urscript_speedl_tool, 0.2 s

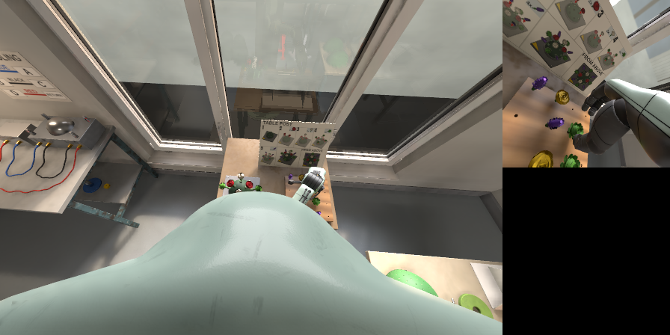R 341 848 377, 27 96 -11, 39 0 92, 54, tips 20 19 148, 31 92 150, 9 92 150, -13 48 79. Base. Camera 943, 0 87 49, 100 0 0

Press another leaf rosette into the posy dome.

speedl(in_tool([-0.074, 0.015, 0.092, 0.08, 0.06, 0.24]), a=5)
rq_move(136)
set_thumb([0.000, 0.000, 0.000])
set_index([0.000, 0.000, 0.000])
set_middle([0.000, 0.000, 0.000])
set_ring([0.000, 0.000, 0.000])
set_base([0.000, 0.000, 0.00])
